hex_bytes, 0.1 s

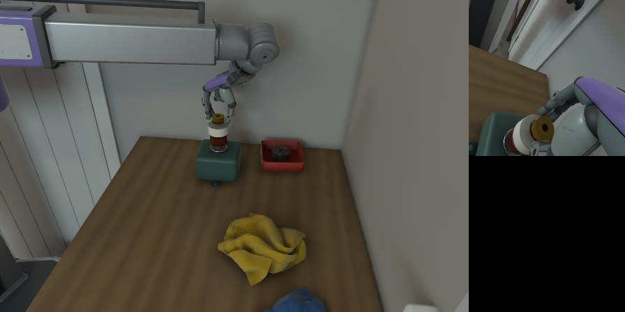R -37 416 782, 1 100 0, -82 0 57, 36, tips 15 22 122, 24 73 123, 6 73 123, -9 31 79, -18 32 70. Camera 1353, 1 57 82, 100 -1 0

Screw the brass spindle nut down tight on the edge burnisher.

8008008007F280B82FAB97FF83280080079E8008007DA801800800800800800800
